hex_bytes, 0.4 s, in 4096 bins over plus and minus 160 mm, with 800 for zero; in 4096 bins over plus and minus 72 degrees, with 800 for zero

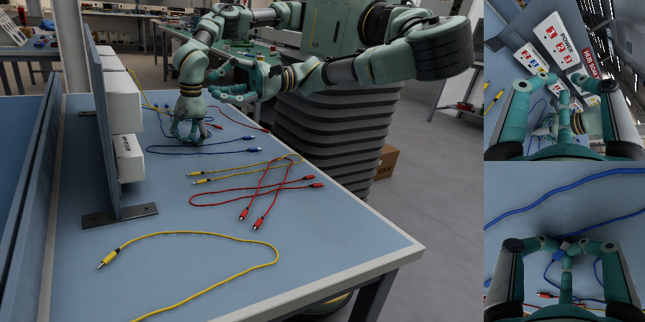R -124 382 841, 0 100 0, -77 0 64, 10, tips 0 -16 132, 8 7 130, -7 9 130. L -46 169 690, -95 10 -30, -10 -99 -3, 26, tips 0 21 147, 18 -11 147, -19 -11 147. Base. Camera 384, 4 46 89, 100 -8 0

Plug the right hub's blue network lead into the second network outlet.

6958046557F780B856FFF8008008007F37F78038008008007428037FD800800800D01800800800800800800800800800800800800
